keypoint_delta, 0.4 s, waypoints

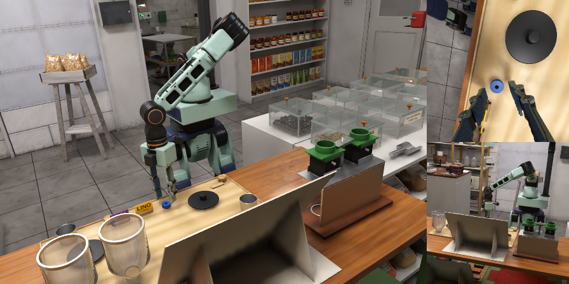R -204 586 923, 0 100 -1, 86 0 -50, 47. Base. Camera 647, -3 41 91, 100 8 0

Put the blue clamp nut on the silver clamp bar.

R499524502499501499499501500 B500500500
